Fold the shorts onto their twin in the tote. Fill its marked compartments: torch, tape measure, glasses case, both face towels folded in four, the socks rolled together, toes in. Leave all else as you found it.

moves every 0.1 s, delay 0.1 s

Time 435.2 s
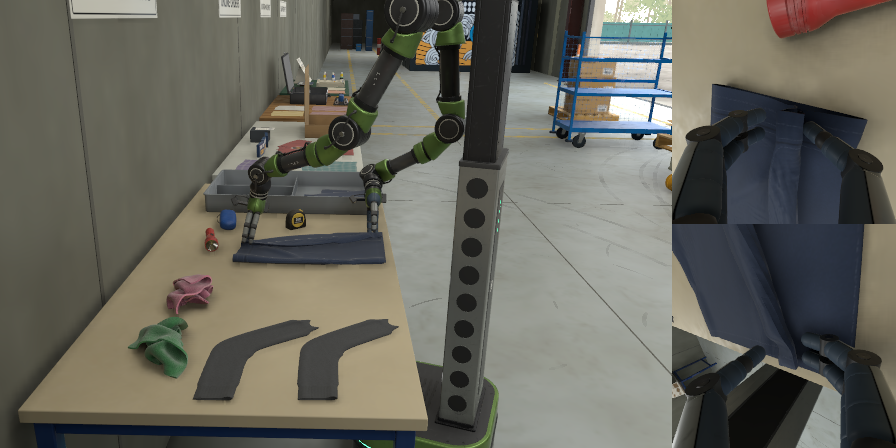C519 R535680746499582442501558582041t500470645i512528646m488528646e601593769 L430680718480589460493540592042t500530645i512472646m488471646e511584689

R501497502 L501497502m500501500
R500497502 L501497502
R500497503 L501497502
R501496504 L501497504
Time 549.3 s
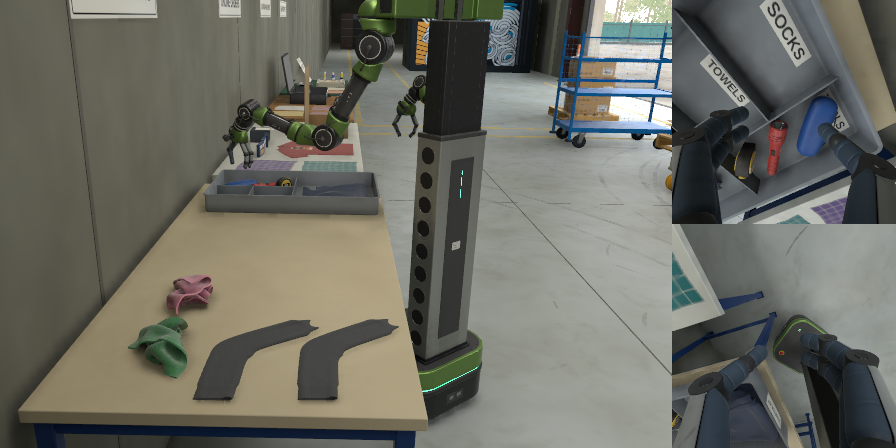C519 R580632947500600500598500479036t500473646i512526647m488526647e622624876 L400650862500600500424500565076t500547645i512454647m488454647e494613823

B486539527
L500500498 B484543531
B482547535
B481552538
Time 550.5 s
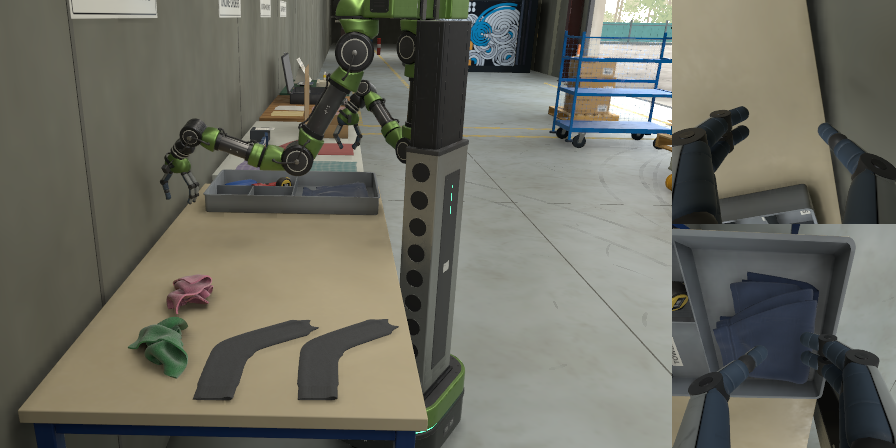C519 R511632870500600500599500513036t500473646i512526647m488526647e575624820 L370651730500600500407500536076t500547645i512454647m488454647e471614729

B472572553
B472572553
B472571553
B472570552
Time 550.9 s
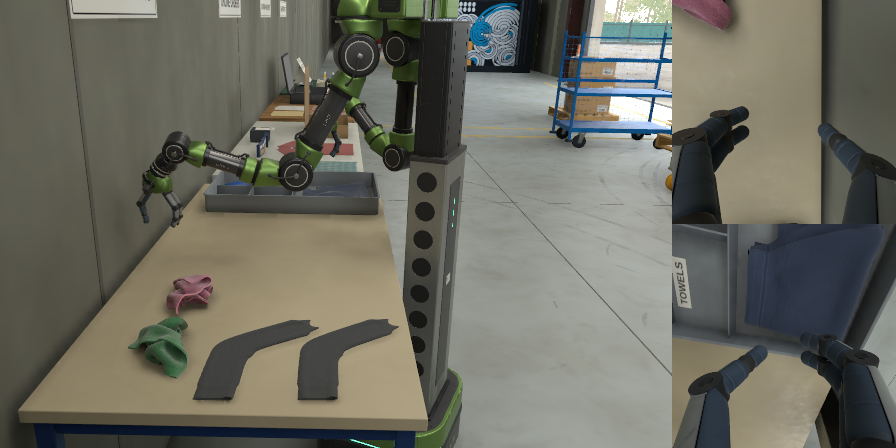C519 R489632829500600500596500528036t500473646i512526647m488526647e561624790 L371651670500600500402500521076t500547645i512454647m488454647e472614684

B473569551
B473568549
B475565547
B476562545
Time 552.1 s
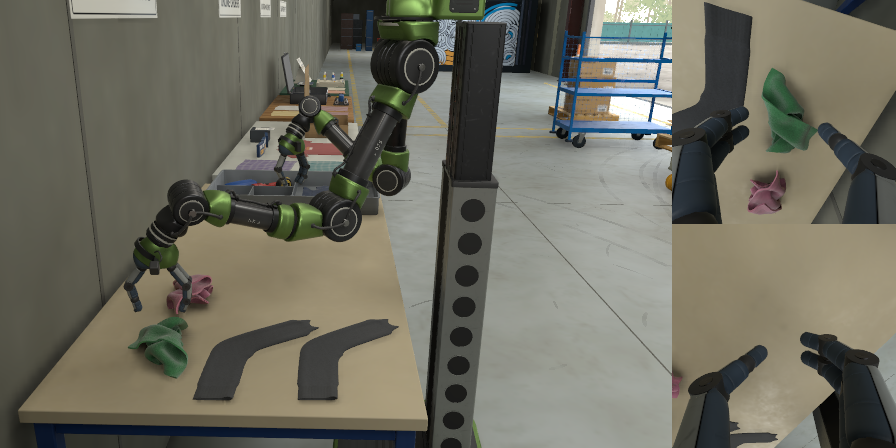C519 R465632726500600500580500560036t500473646i512526647m488526647e546624712 L410651535500600500401500486076t500547645i512454647m488454647e500614581

B492523516
B494517512
B497511508
B498505504
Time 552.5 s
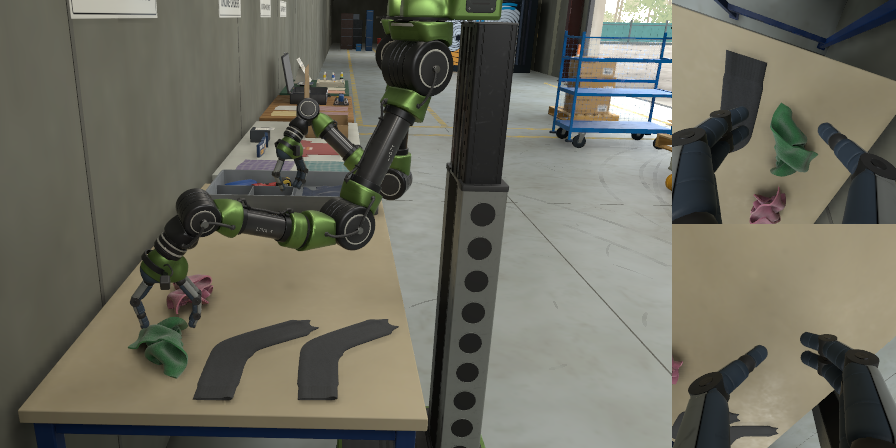C519 R465632713500600500577500563036t500473646i512526647m488526647e546624701 L417651520500600500402500482076t500547645i512454647m488454647e507613568

hold
hold
hold
hold
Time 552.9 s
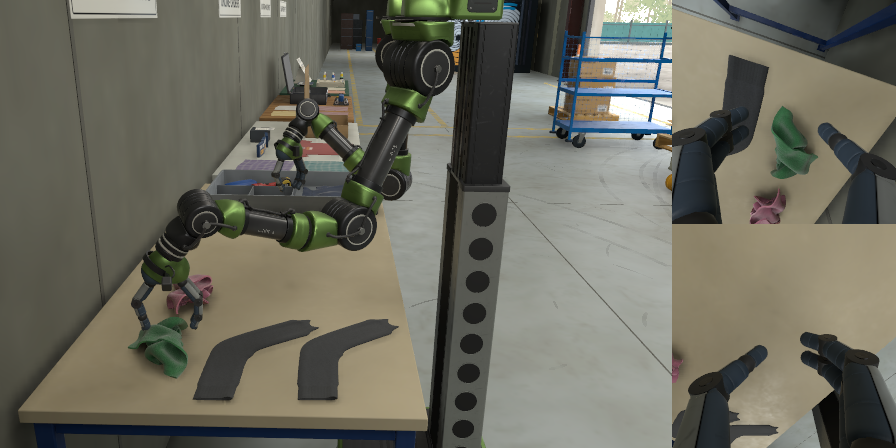C519 R464632712500600500577500564036t500473646i512526647m488526647e546624699 L418651519500600500402500481076t500547645i512454647m488454647e508613566

hold
R498501494500499500500t500496500i500504500m500504500 L501500505500501500500t500493500i500507500m500507500
R493504488500497500500 L500500512500503500500t500488500i500512500m500512500
R487508480499494501500 L499500523500505500500t500488500i500512500m500512500
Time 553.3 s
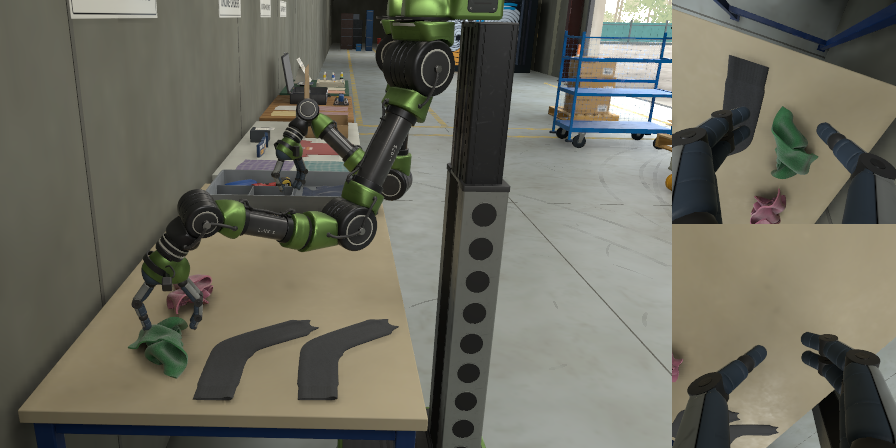C519 R464632711500600500577500564040t500471646i512528647m488528647e546624699 L418651520500600500402500482069t500543646i512457647m488457647e508614566

R482511472499492501500 L498501530500507500500t500494500i500506500m500507500
R476514462498490502500 L497502538500509500500t500492499i500506499m500506499
R471516454498488502500 L496503543500511500500t500497500i500503500m500503500
R468517449497487502500 L495505546500512500500t500492498i500506499m500506499
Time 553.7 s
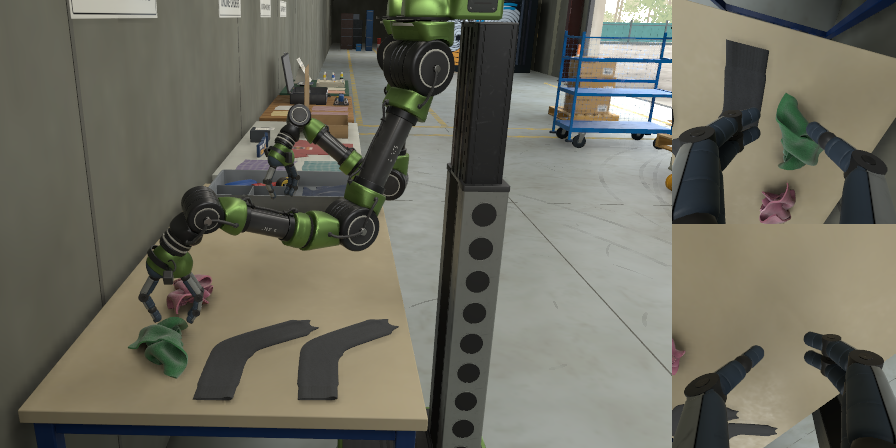C519 R457636702499600499571501571044t500469646i512530647m488530647e544624700 L418651529500600500401500490048t500532645i512467646m488467646e509615570

R468518447497486502500 L494505546500512500500t500483495i500514497m500514497
R467517447497486502500 L494507546500512500500t500497500i500503500m500503500
R468518447497486502500 L493507544500512501500t500506502i500497501m500497501
R468517447498487502500 L492507542501512501500
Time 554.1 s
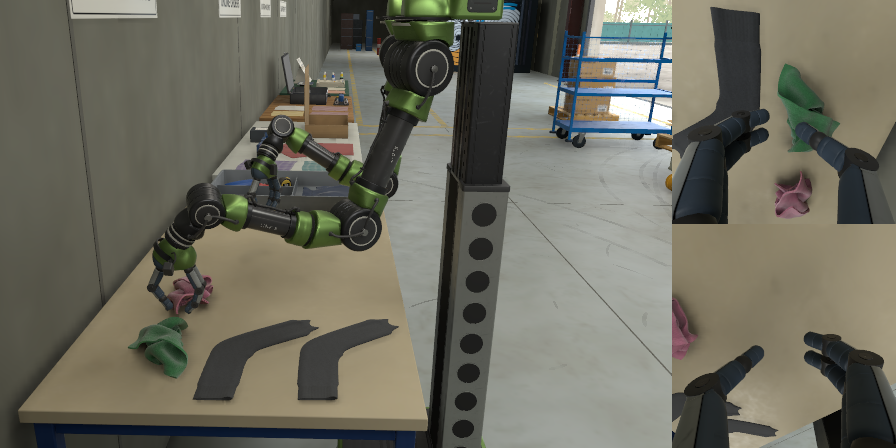C519 R445642685498600497559504581044t500469646i512530647m488530647e537624700 L416653544500600499400500503031t500523643i512475645m488475645e512617575

R469516447498487502500 L492508539501512500500
R471514450497487502500 L492507536501510500500
R473513454497487502500 L492508532500508500500
R475513457497487501500 L491508529500507500500
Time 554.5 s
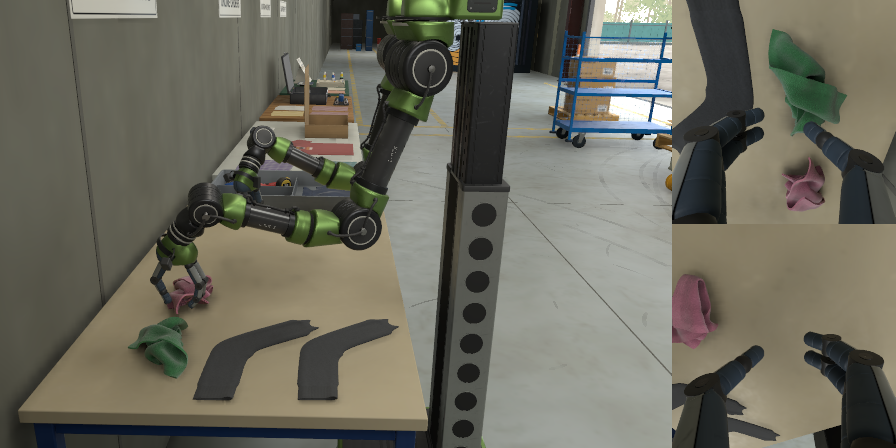C519 R434648668497600494546506588044t500469646i512530647m488530647e526622697 L414656557500600500401500516043t500530645i512470646m488470646e512618578

R476512458497487501500 L491508528500506500500
R476512458497487501500 L490508527500506500500
R476512458497487501500 L489509526500506500500
R477512458498487501500 L488510525500506501500
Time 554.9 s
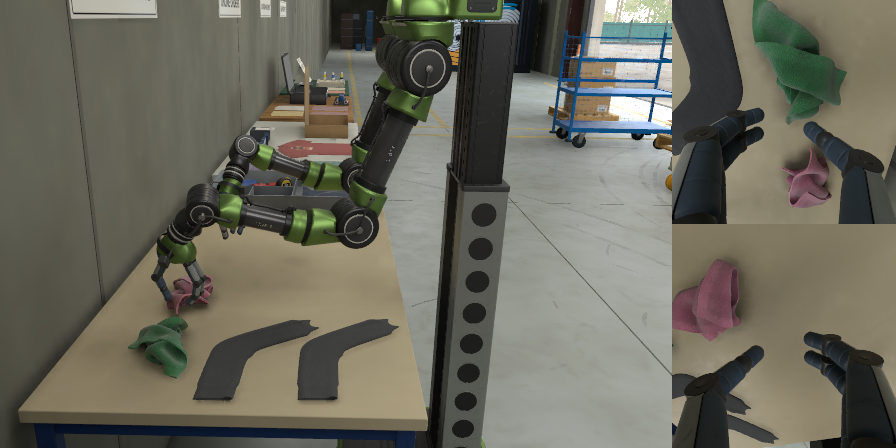C519 R425652655498600491533509594044t500469646i512530647m488530647e516619693 L411659566501600500403501523043t500531645i512470646m488470646e512618581

R477511457498487501500 L487511525501506501500
R477511457498487501500 L487512524501506500500
R477510458497487501500 L487511523500506500500
R480509462498488501500 L488510520500505500500
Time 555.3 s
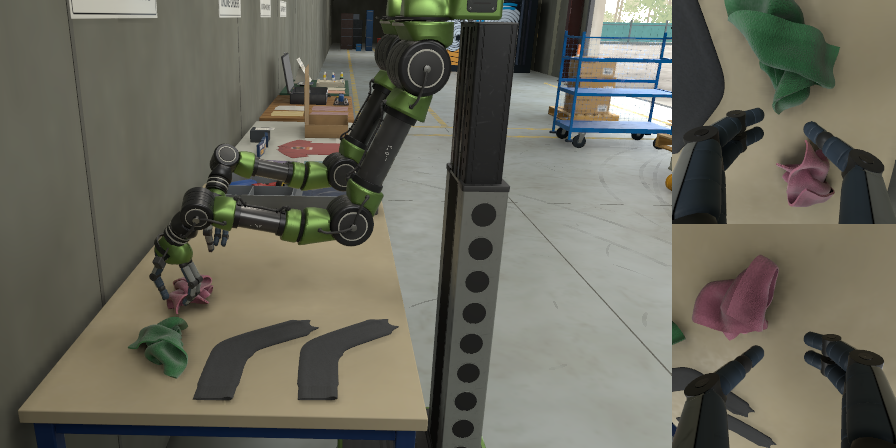C519 R417656641498599489518511598044t500469646i512530647m488530647e505614688 L407663575500600500404500530043t500531645i512470646m488470646e509617583

R483508467498490501500 L489509517500505501500
R487506475498492501500 L492507513
R491504481 L494505510500503501500
R495501490499497500500
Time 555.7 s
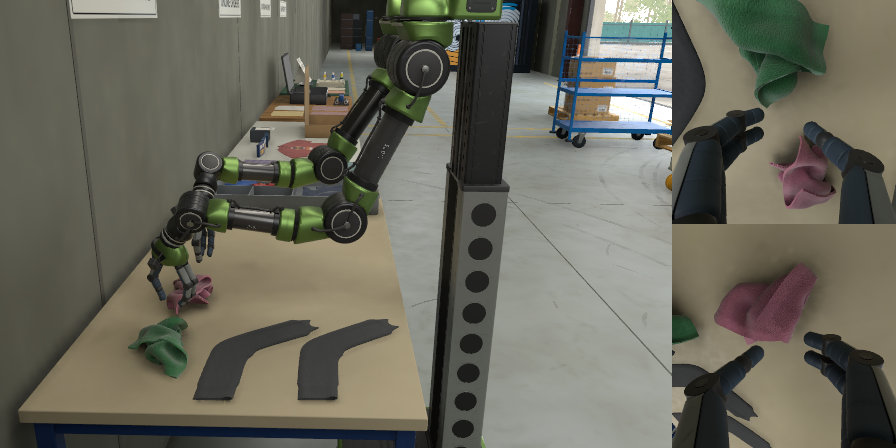C519 R410659630499599487507513599044t500469646i512530647m488530647e495608683 L403667580500600500406500534043t500531645i512470646m488470646e506616584

R498500496 L499501503500501500500
hold
hold
hold
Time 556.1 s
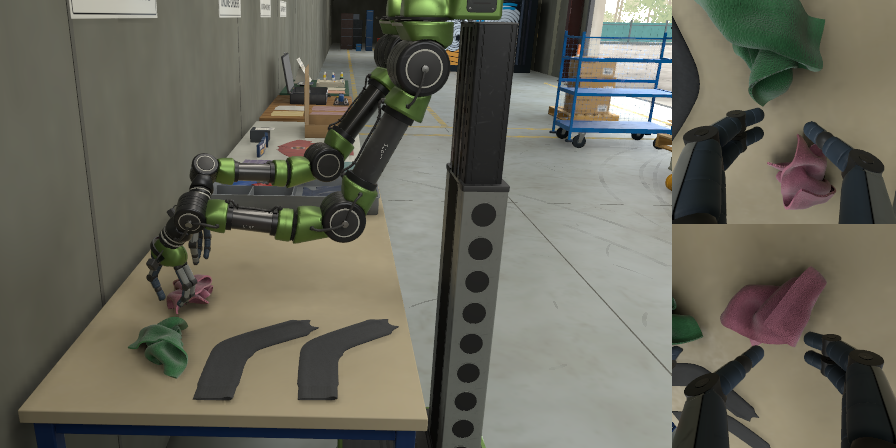C519 R409659628500599486505514599044t500469646i512530647m488530647e492605681 L402667581500600500407500536043t500531645i512470646m488470646e505615584

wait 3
R501499501
hold
hold
R500500497503502501500t500503499i500497499m500498499 L501498499500501500500
R498501492506504502500t500513497i500490498m500490498 L500496498500503500500
R497504486511507502500t500503499i500497499m500497499 L500494496500505500500
R496507483514509503500t500512497i500490498m500490498 L499494496500507500500
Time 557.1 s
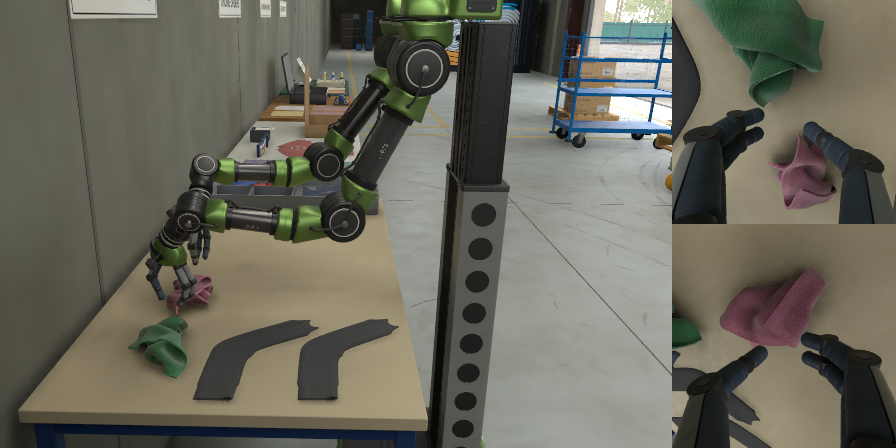C519 R408660627499600490507510599032t500476644i512525646m488525646e492605680 L402667580500600500407500537043t500531645i512470646m488470646e505615584

R496510482517510503500t500497501i500501501m500501501 L499494496500508500500
R497513484518511504500 L499495496500509500500
R498514487518511504500t500494502 L500495497500509500500
R499516491517511504500 L500496498500508500500
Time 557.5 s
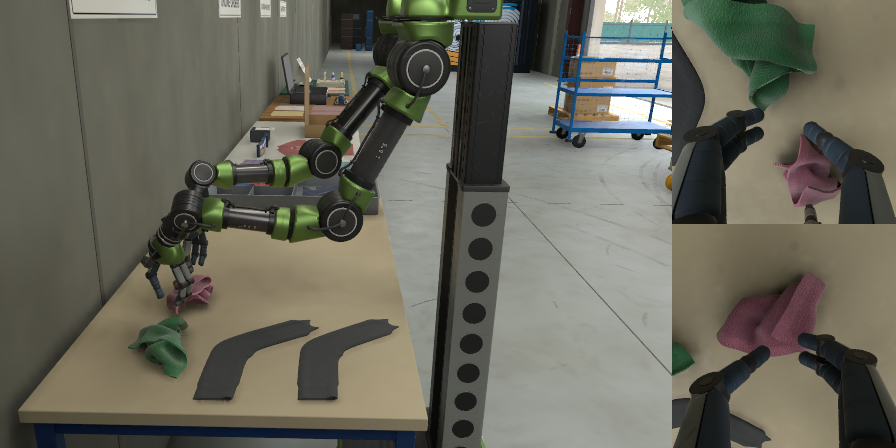C519 R406664622497599509519491598032t500475645i512524646m488524646e490601673 L402665579500600500411500545043t500531645i512470646m488470646e503614583

R500515495513508503500 L501497500500506500500
R501514499
R501513501 L501499501
R502513502
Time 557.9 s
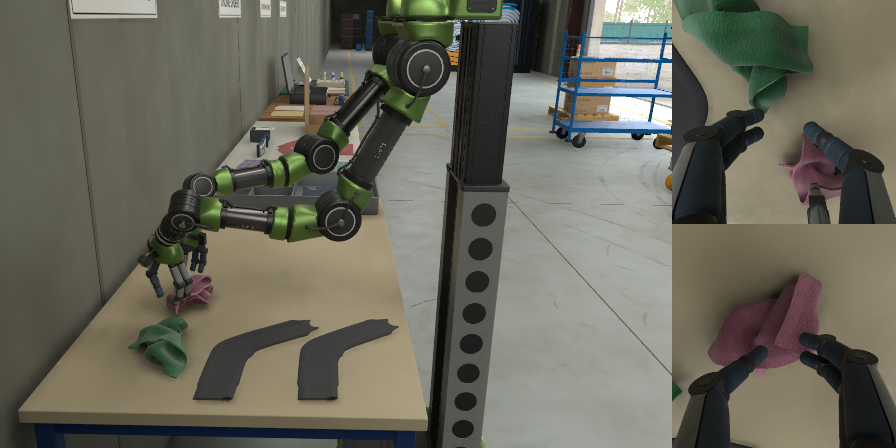C519 R406669620496597524527478594034t500474645i512525646m488525646e488596666 L401665578500600500414500551043t500531645i512470646m488470646e502614582

R501513502
R501512502
R501511502
R501508502
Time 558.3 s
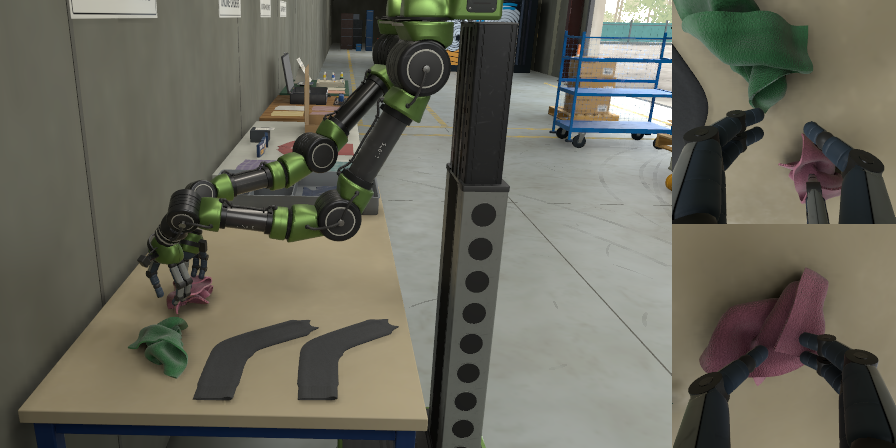C519 R406673621496597524528478594034t500474645i512525646m488525646e487595665 L401665578500600500414500551043t500531645i512470646m488470646e502614582

hold
hold
hold
hold
hold
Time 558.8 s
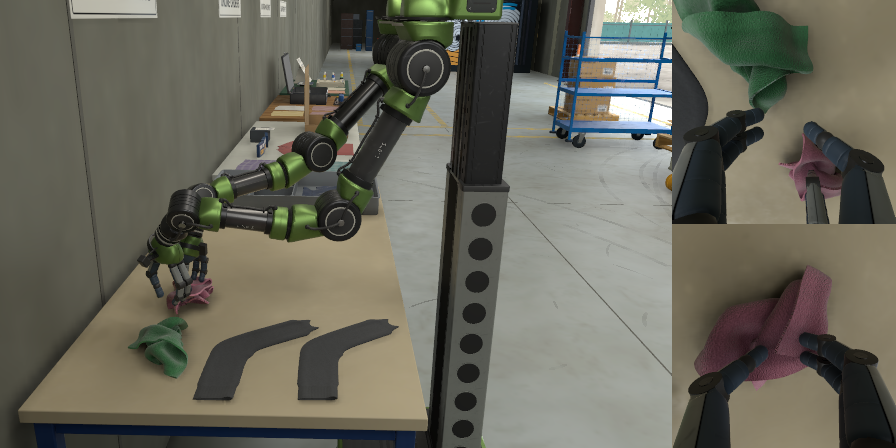C519 R406675621496597524528478594034t500474645i512525646m488525646e486594665 L401665578500600500414500551043t500531645i512470646m488470646e502614582

R501500500t500504500i500496500m500496500
Ri500495500
R501500499t500505500m500495500
R501500499t500505500i500495500m500495500
R501500499t500505500i500495500m500495500
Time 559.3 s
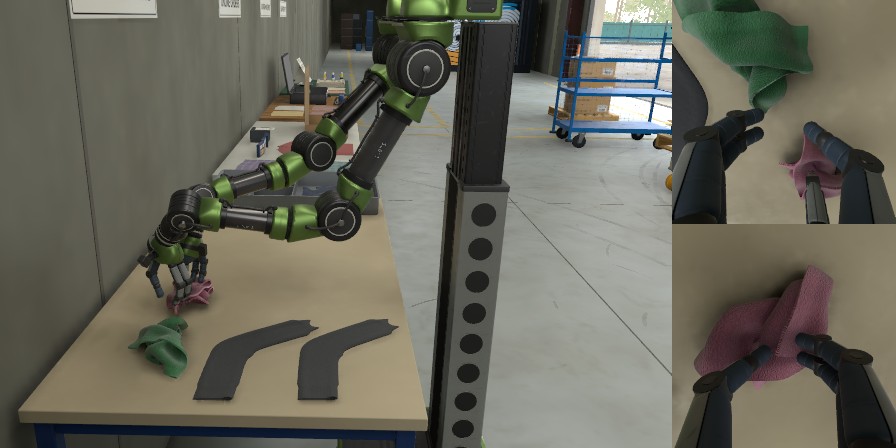C519 R406676621496597524528478594025t500478645i512520646m488520646e486594665 L401665578500600500414500551043t500531645i512470646m488470646e502614582

R500500499t500505500i500495500m500495500
R500500499t500505500i500495500m500495500
R500500499t500505500i500495500m500495500
R501501499t500505500i500495500m500495500
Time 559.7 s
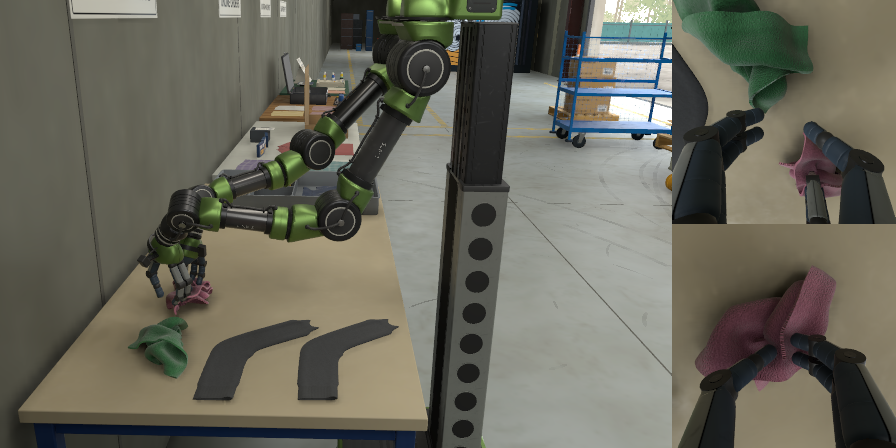C519 R405676620496597524528478594014t500484645i512515647m488515647e485592664 L401665578500600500414500551043t500531645i512470646m488470646e502614582

R501500499t500505500i500494500m500495500
Rt500505500i500494500m500494500
Rt500506500i500494500m500494500
R501499501t500506499i500493499m500493499
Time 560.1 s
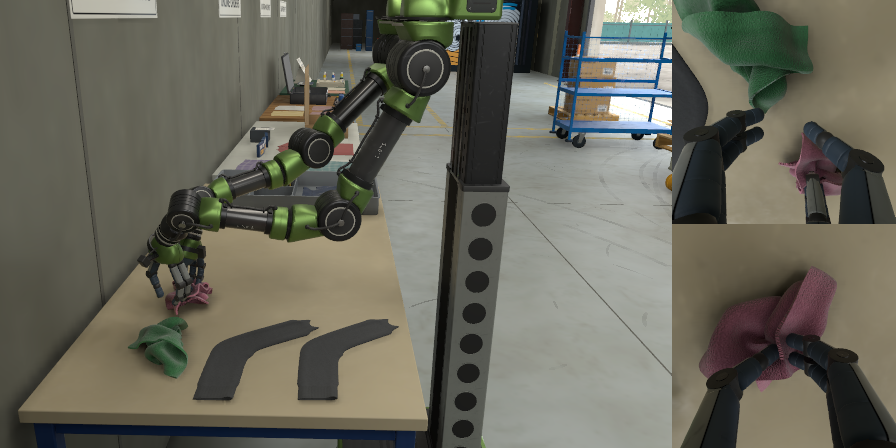C519 R405677619496597524528478594006t500488646i512510647m488511647e484591663 L401665578500600500414500551043t500531645i512470646m488470646e502614582

Rt500505499i500492499m500492499
Rt500502499i500492499m500492499
Rt500504498i500494498m500496498
Rt500516493i500488494m500488494
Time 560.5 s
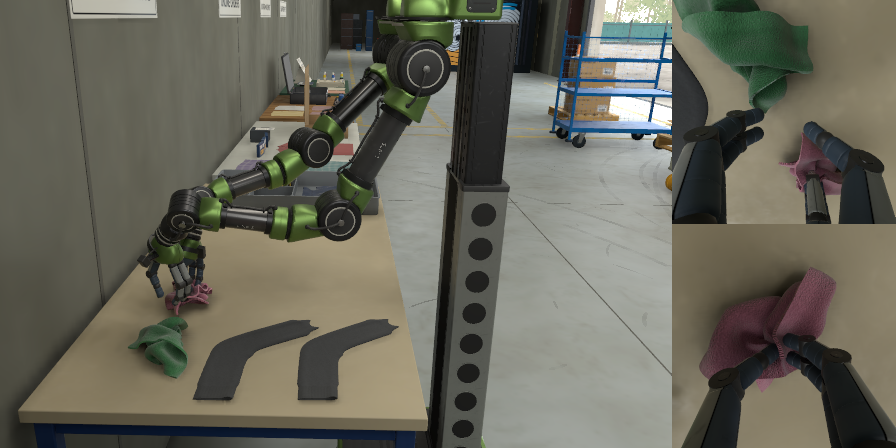C519 R405677619496597524528478594003t500487647i512507649m488508649e484591663 L401665578500600500414500551043t500531645i512470646m488470646e502614582

Rt500527486i500481489m500480489
Rt500533480i500475486m500474486
hold
Rm500476487
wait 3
R503498501
hold
hold
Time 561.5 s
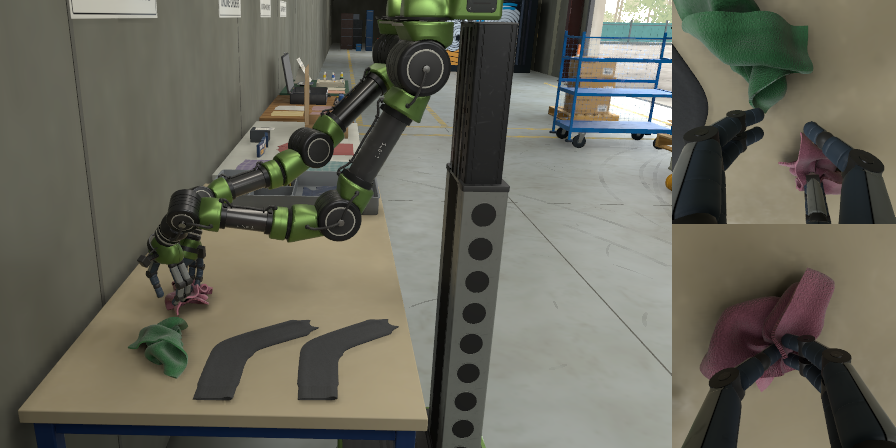C519 R405677619496597524528478594000t500490646i512506647m488506647e484591663 L401665578500600500414500551043t500531645i512470646m488470646e502614582

R502499502
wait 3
R502496503499501499500 L501499502500499500500
R502492504498502498500 L501499503500498500500
R503486507496504497500 L501500505500497500500
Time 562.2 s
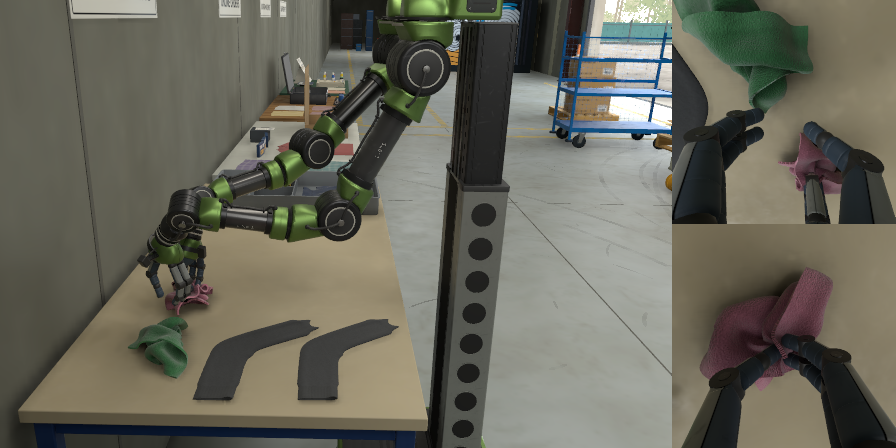C519 R405676619496597524528478594000t500490646i512506647m488506647e484592664 L401665578500600500414500551043t500531645i512470646m488470646e502614582

R503482509495506497500 L501500506500496501500
R504480513494508496500 L501500508500495501500
R504481515494509496500 L501500509500495500500
R505483517494512497500m500477487 L501501512500494500500
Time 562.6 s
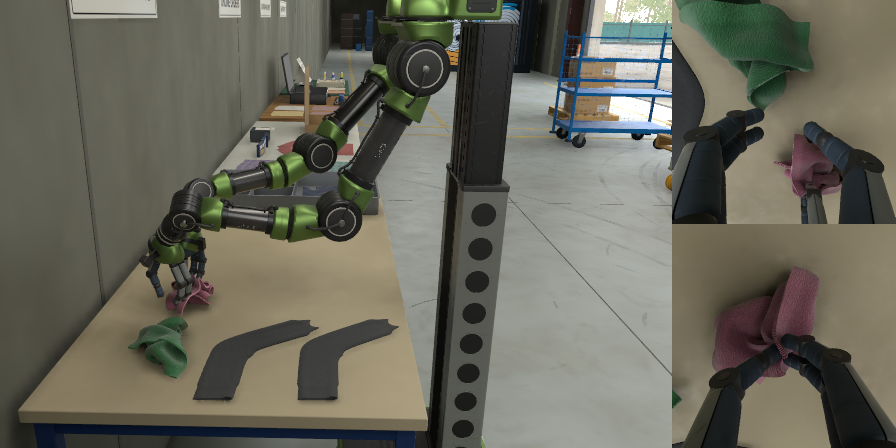C519 R406672621500598519532482593000t500490646i512506647m488505647e487596667 L401665580500600500412500547043t500531645i512470646m488470646e503614583

R505486520494515498500 L500502514500493500500
R506489523495518500500 L501503516500492500500
R506490525496520501500 L501504517500492500500
R507491528497521502500 L502505519499492500500
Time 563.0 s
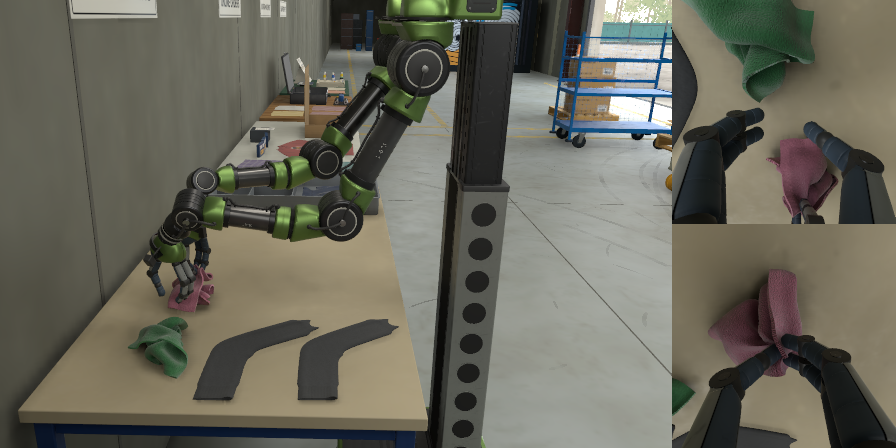C519 R408667627505599511546488588000t500490646i512505647m488505647e491602673 L401666584500600501409500541043t500531645i512470646m488470646e504615585

R507492529497521502500 L502507521499492500500
R507494530497520502500 L502507522500492500500
R506496530497519502500 L502508521500492501500
R505498527498516502500i500477487 L502506518500493501500
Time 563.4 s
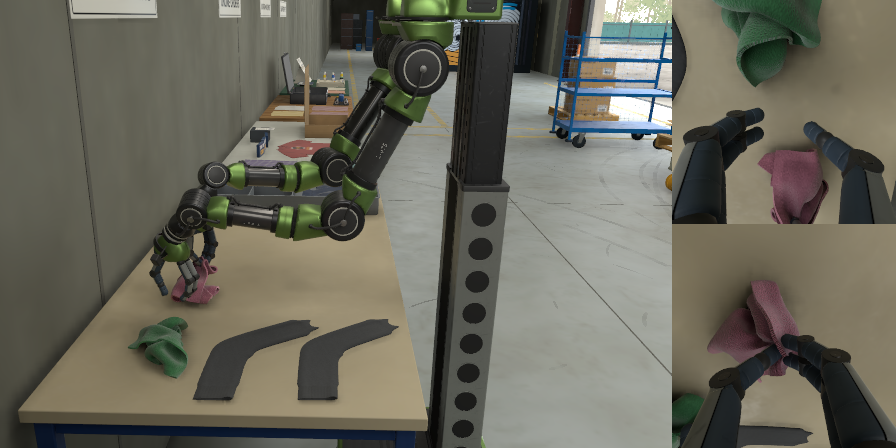C519 R410665636505600507565492575000t500490646i512505647m488505647e499609679 L402668590500600500405500532043t500531645i512470646m488470646e505615587

R504498521498513501500 L502505515500495500500
R503499513499508501500 L501502509500497500500
L501501505
hold
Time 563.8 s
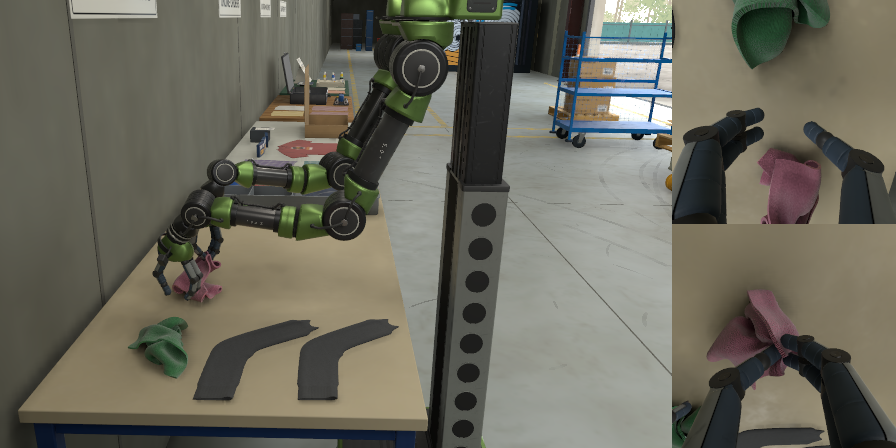C519 R412664643504600503577495564000t500490646i512505647m488505646e504613683 L403670595500600500403500526043t500531645i512470646m488470646e506616589

hold
hold
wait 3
R500499500
hold
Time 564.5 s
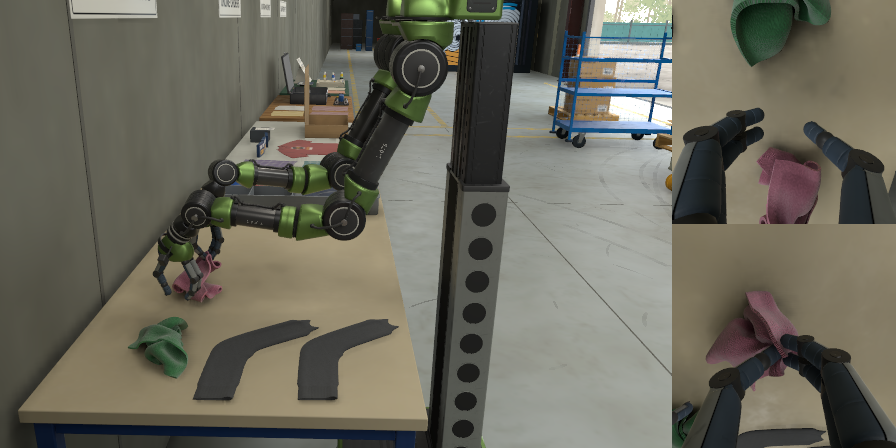C519 R412664643504600503577495563000t500490646i512505647m488505646e504613683 L403670596500600500403500525043t500531645i512470646m488470646e506616589

hold
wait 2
Rt500530484m500509499
hold
Rm500510499
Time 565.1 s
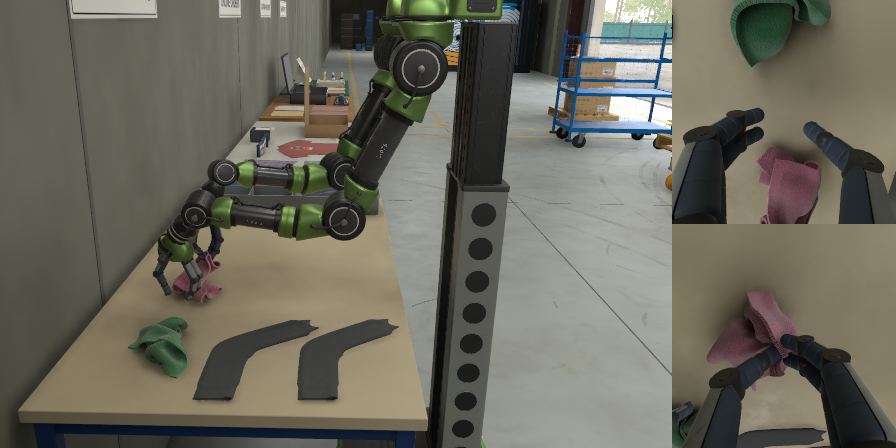C519 R411664643504600503577495563000t500491646i512505647m488507646e504613683 L403670595500600500403500525043t500531645i512470646m488470646e506616589

Rm500512501
Rm500514501
Rm500513501
Rm500508500
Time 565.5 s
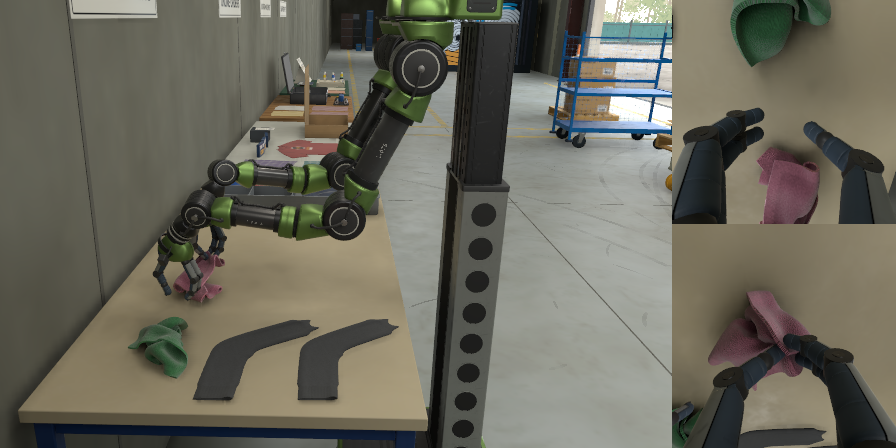C519 R411664643504600503577495563004t500493646i512507647m488521647e504613683 L403670595500600500403500525043t500531645i512470646m488470646e506616589

hold
hold
hold
L502499502502500502500t500498500i500501500m500501500
L503499504503500503500t500494499i500505500m500504500
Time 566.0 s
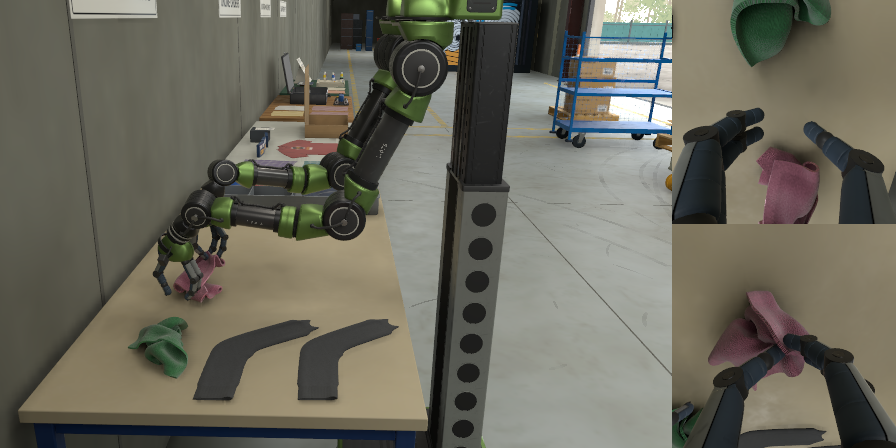C519 R411664643504600503577495563008t500493646i512508647m488529647e504613683 L403670595500600500403500525043t500531645i512470646m488470646e506616589

L505499507506500505500t500498500i500502500m500501500
L506499509508500507500t500493498i500505499m500505499
L507500512511501509500t500502500i500499500m500499500
L508500514513501511500t500503501
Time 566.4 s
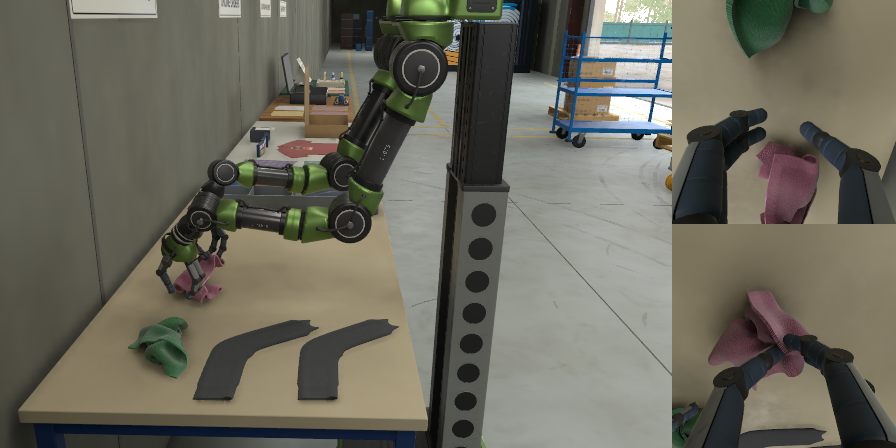C519 R411664643504600503577495563008t500493646i512508647m488529647e504613683 L404670598495600507403493525034t500525644i512474646m488474646e510617589

L508500516515501513500m500498501
L509500516516500513500
L509500517516500513500
L509500517515500513500
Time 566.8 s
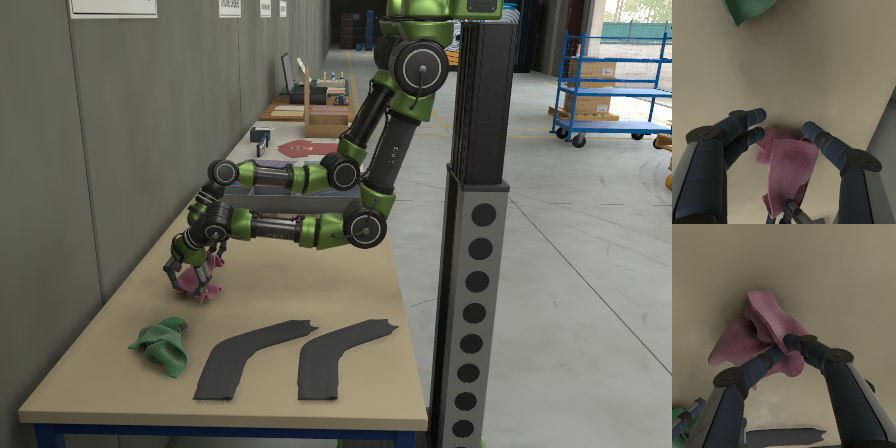C519 R411664643504600503577495563008t500493646i512508647m488529647e504613683 L406670603482595524406476523040t500529646i512472646m488472647e518620588

L509500517515501513500
L509500516515500513500
L508500514514500512500
L507501512512500510500
